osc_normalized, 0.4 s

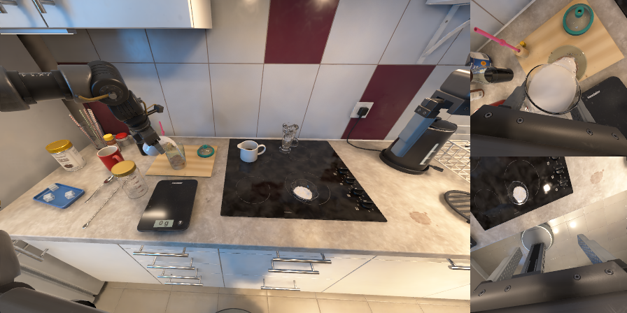R 409 -287 350, 0 0 -100, 0 -100 0, 110. L 594 433 143, 36 6 -93, -56 -78 -27, 71. Base. Head 11 39. Camera 135 17 513, 76 15 -63, 19 -98 0

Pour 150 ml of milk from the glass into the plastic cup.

[0.000, 0.000, 0.000, 0.000, 0.000, 0.000, -1.00, 0.001, 0.000, -0.010, 0.132, 0.106, 0.000, -0.06, 0.000, 0.000, 0.000, 0.000, 0.000]
